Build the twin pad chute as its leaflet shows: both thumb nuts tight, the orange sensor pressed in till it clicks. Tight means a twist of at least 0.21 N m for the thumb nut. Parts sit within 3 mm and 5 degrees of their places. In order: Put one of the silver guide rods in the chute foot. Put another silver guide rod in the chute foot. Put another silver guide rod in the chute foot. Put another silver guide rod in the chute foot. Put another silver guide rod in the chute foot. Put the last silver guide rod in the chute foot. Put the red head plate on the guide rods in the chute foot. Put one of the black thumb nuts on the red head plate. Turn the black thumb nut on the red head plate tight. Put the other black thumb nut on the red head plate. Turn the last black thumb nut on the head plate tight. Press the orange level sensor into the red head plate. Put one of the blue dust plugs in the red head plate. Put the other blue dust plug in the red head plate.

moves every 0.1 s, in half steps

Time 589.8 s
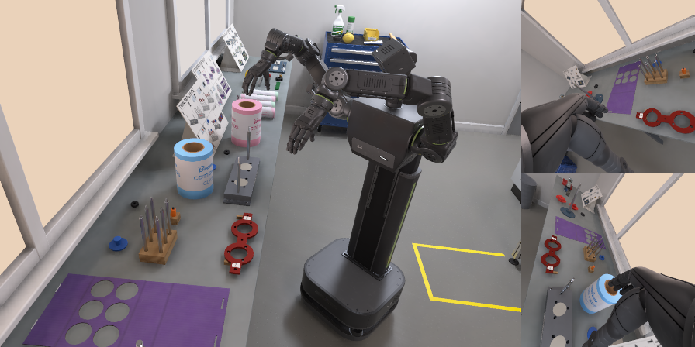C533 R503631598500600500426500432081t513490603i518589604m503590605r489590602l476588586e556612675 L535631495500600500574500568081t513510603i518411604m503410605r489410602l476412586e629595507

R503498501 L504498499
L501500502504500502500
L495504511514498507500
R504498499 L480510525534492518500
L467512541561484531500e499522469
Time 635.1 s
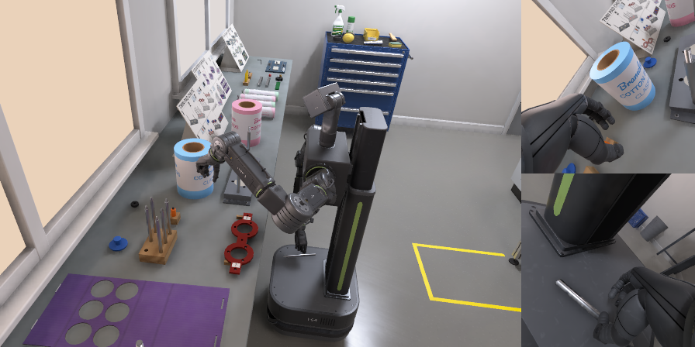C533 R573862620500600500515500401013t514522591i514557591m505536563r492534556l482533551e571758686 L464685526500600500574500433030t512482605i520439606m505439605r492466556l482467550e531675467

R491540494500504500500
R491542497e413518452
R493540500501502502500e410514447
R493532504e428510452
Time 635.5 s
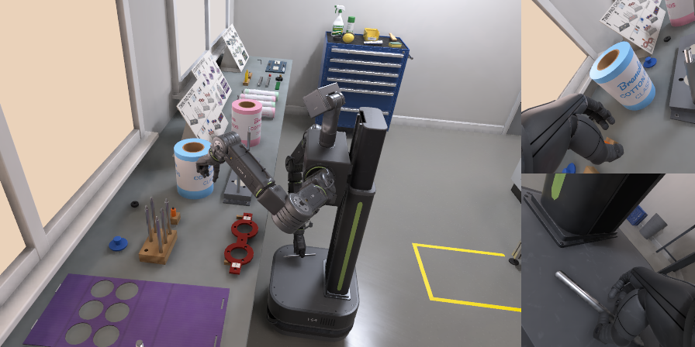C533 R572868619500600500514500401013t514522591i514557591m505536563r492534556l482533551e559761679 L464685526500600500574500433030t512482605i520439606m505439605r492466556l482467550e531675467

R496524505e457508464
R499514503e478506478 L503498501
Re491504489
R500502500
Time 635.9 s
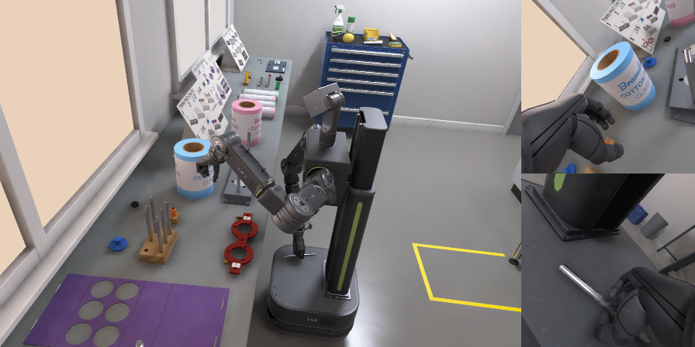C533 R572871619500600500514500401013t514522591i514557591m505536563r492534556l482533551e553762674 L464685526500600500574500433030t512482605i520439606m505439605r492466556l482467550e531675467

Rt500503500i500497500
Rt501505500i501495500
hold
Ri501495500
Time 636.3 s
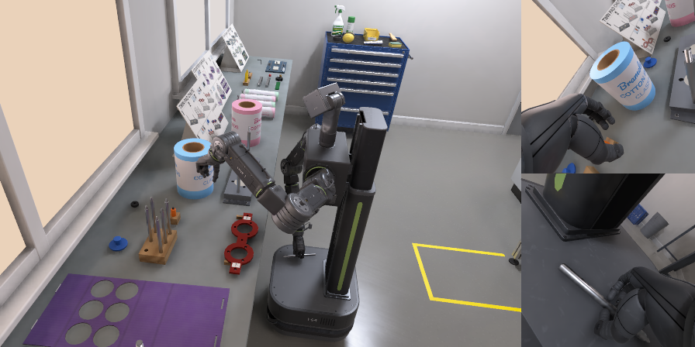C533 R572871619500600500514500401006t515526591i515553592m505536563r492534556l482533551e553762674 L464685526500600500574500433030t512482605i520439606m505439605r492466556l482467550e531675467

Ri500495500
Rt500501500i500495500
Rt500502500i499500500
Rt500503500i500502500
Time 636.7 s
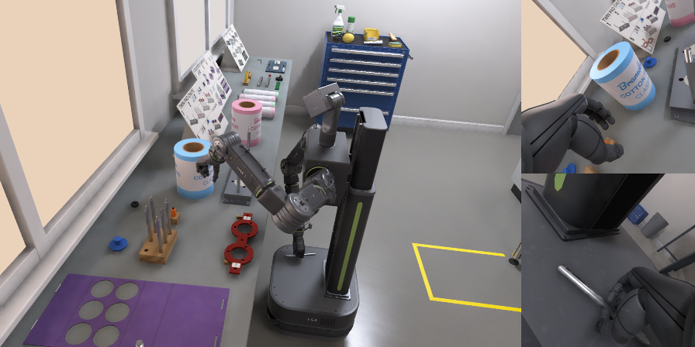C533 R572871619500600500514500401003t515528591i515549592m505536563r492534556l482533551e553762674 L464685526500600500574500433030t512482605i520439606m505439605r492466556l482467550e531675467

Rt500504500
Rt500504500
Rt500501499i500498499l500500499
Rt500503498i501494498m500500498r500500498l500500498
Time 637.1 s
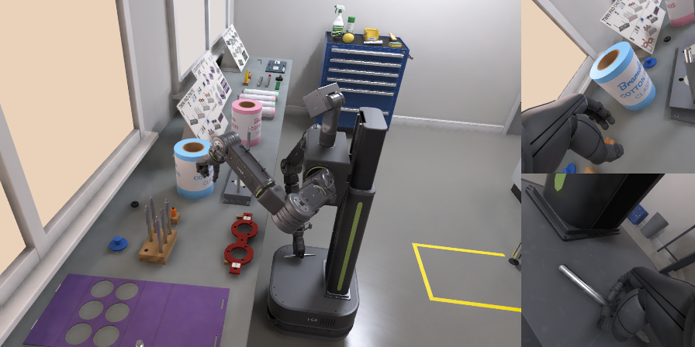C533 R572871619500600500514500401001t515530591i515551592m505536563r492534556l482533550e553762674 L464685526500600500574500433030t512482605i520439606m505439605r492466556l482467550e531675467

Rm500500497
Rr500500497l501500498
Rt500504498m500500497l501500498
Ri500496498m500500497r500500498
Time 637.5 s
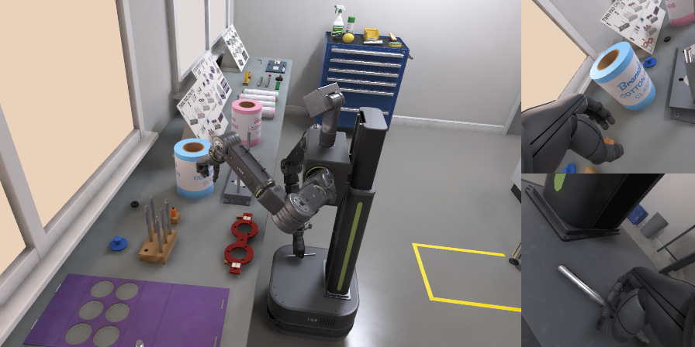C533 R572871619500600500514500401001t515530591i515550592m505537559r492534553l483533548e553762674 L464685526500600500574500433030t512482605i520439606m505439605r492466556l482467550e531675467

Rr500500498l500500498
Rm500500497r500500498l500500498
hold
Rm500500498r500500498l500501498
hold
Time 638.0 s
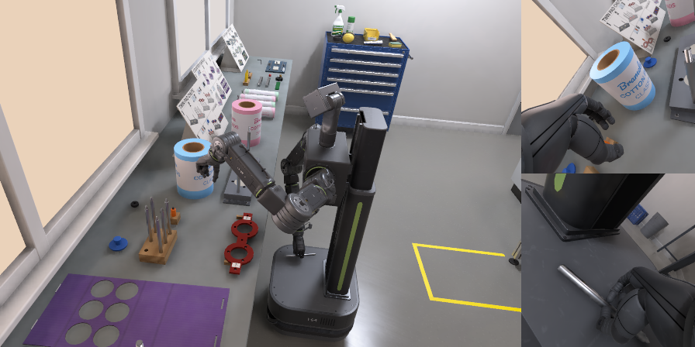C533 R572871619500600500514500401001t515530590i515550591m505537555r492534550l482534545e553762674 L464685526500600500574500433030t512482605i520439606m505439605r492466556l482467550e531675467

R500500500
R500498500m500501499r499501499l500501499
R500496500
R500492500
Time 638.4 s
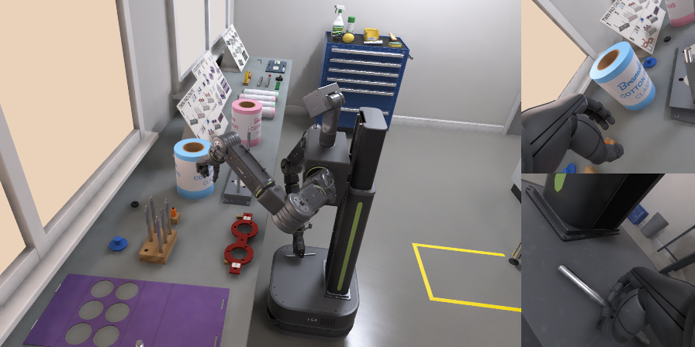C533 R572871619500600500514501401002t515530591i515550592m505537554r491535549l482535544e553762675 L464685526500600500574500433030t512482605i520439606m505439605r492466556l482467550e531675467

R502488499
R502486499
R501486502
R500488500
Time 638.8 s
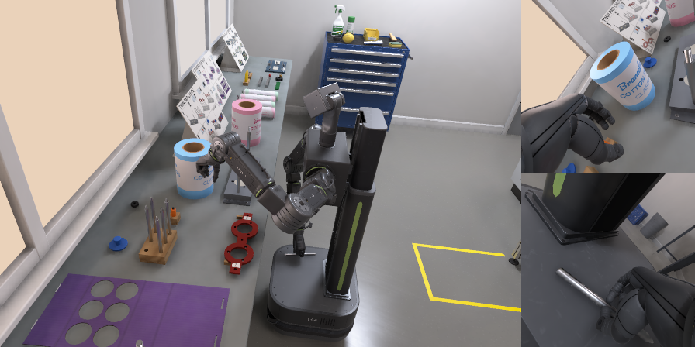C533 R572868619500600500514500401002t515530591i515550592m505538554r491535549l482535544e556761678 L464685526500600500574500433030t512482605i520439606m505439605r492466556l482467550e531675467

R500492500
hold
hold
hold
R501498502
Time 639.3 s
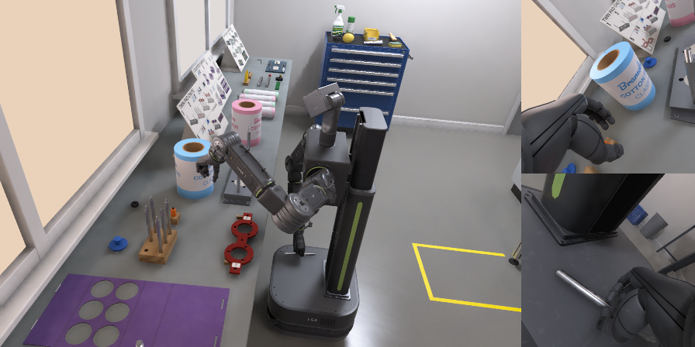C533 R572868619500600500514500401002t515530591i515550592m505538554r491535549l482535544e559761679 L464685526500600500574500433030t512482605i520439606m505439605r492466556l482467550e531675467

hold
hold
R502496499
R502492499
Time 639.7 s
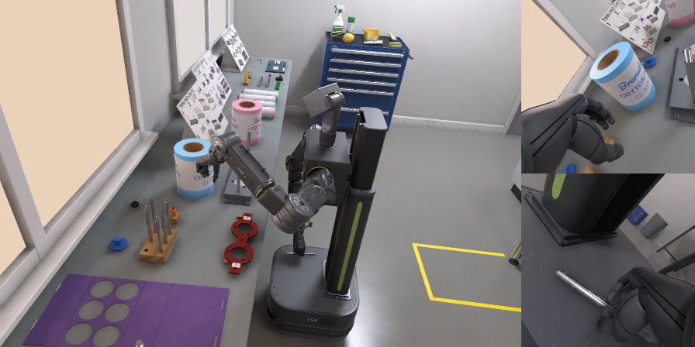C533 R572867619500600500514500401002t515530591i515550592m505538554r491535549l482535544e559760679 L464685526500600500574500433030t512482605i520439606m505439605r492466556l482467550e531675467

R505486497
R504482499
R507478503
R503478505i500497499r500501499
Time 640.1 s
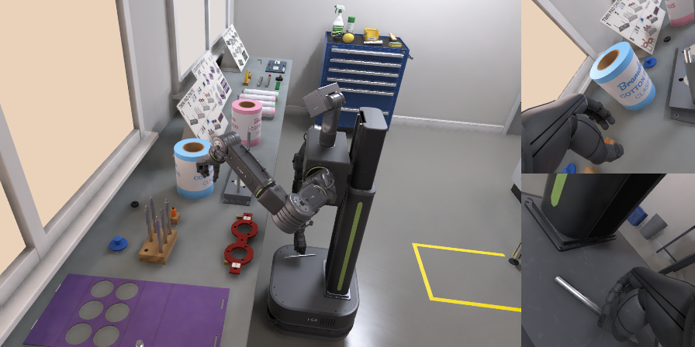C533 R573864619500600500514500401000t515533589i516546590m505538554r491535549l482535544e568760683 L464685526500600500574500433030t512482605i520439606m505439605r492466556l482467550e531675467

R505478504i500498500
R504478502t500502502i500498502m500499508r500499507l500498506
R507478500i500497502
R506478501t499503501i500497501
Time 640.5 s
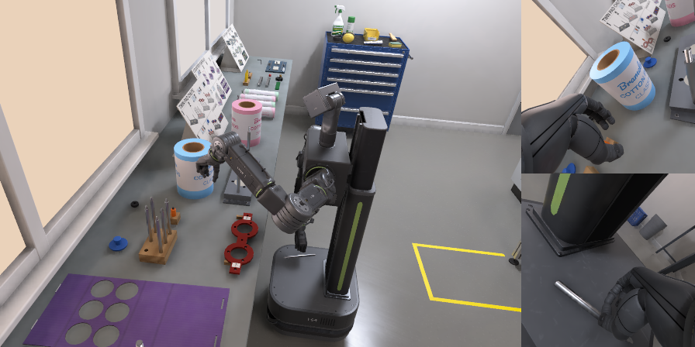C533 R573861619500600500514500401000t515534591i516545592m505536561r491534554l482533549e573758686 L464685526500600500574500433030t512482605i520439606m505439605r492466556l482467550e531675467

R506478501t500501499i500498499
Rt501503498i501497498m500500499r500500499l501500499
Rt501503498m500500498r500500498l501500498
R502498499m500500497r500500497
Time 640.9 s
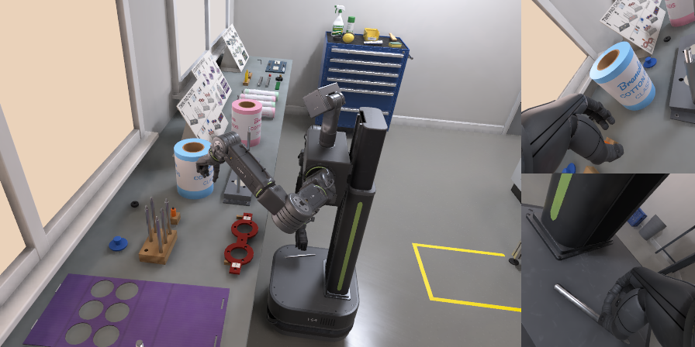C533 R574858619500600500514500401000t515535590i516544592m505536560r491534554l482533548e576757687 L464685526500600500574500433030t512482605i520439606m505439605r492466556l482467550e531675467

Rl500500498
Rm500500498r500501498l500501499
Rl500501499
hold
Rr500500499
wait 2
Rt500502499i500499499
Rt500494507i498509505m500501506r500500502
Rt498472514i498533509m498512525r499501517l501497506
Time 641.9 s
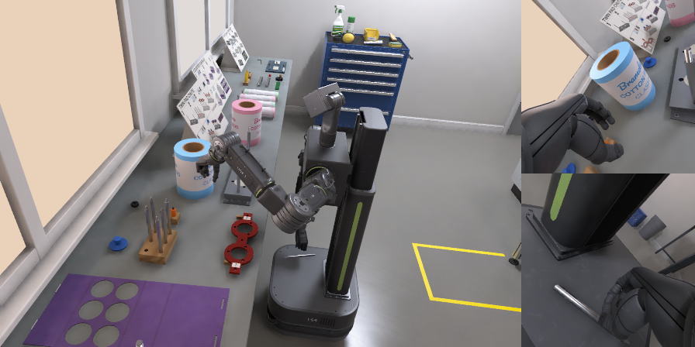C533 R574858619500600500514500401000t515534591i516545593m505536559r492534551l482534546e576757687 L464685526500600500574500433030t512482605i520439606m505439605r492466556l482467550e531675467

Rt498447508i499554503m498544539r497523542l500505528
Rt497443494i502550496m498563529r496560541l496535541
Rt499461489i504531492m500562509r499570521l492571519
Rt499480487i503516492m501537494l493567496
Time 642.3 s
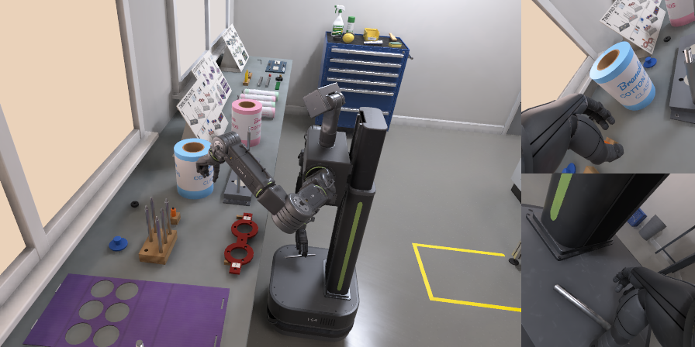C533 R574858619500600500514500401081t512476596i516601595m503594598r488583598l480564589e576757687 L464685526500600500574500433030t512482605i520439606m505439605r492466556l482467550e531675467

Rt501493493i502509494r502522493l494540482
Rm500506496r500511494
Ri500502498m500503498r500508496l499504496
hold
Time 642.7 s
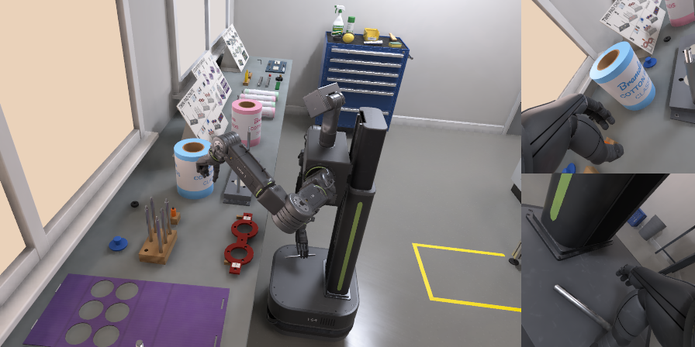C533 R574858619500600500514500401081t513469589i518610589m504610591r489609589l474605571e576757687 L464685526500600500574500433030t512482605i520439606m505439605r492466556l482467550e531675467

R500506500m500501500
R499512498500498500500
R498524497500496500500
R497534495500494500500
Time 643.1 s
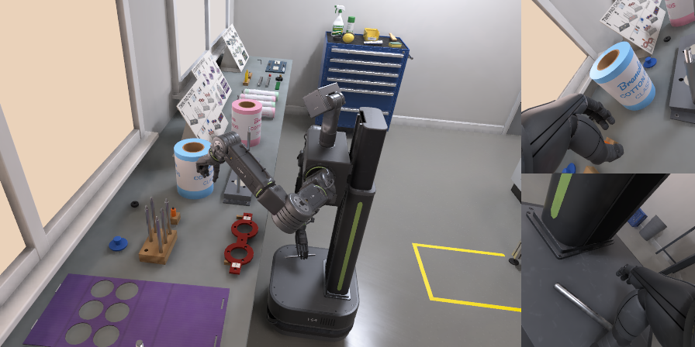C533 R574860619500600500515500401081t513469589i518610589m504611591r490611588l474605570e574758686 L464685526500600500574500433030t512482605i520439606m505439605r492466556l482467550e531675467

R499538496
R499536498e451516470
R498530501e469514475
R497524502e490512481
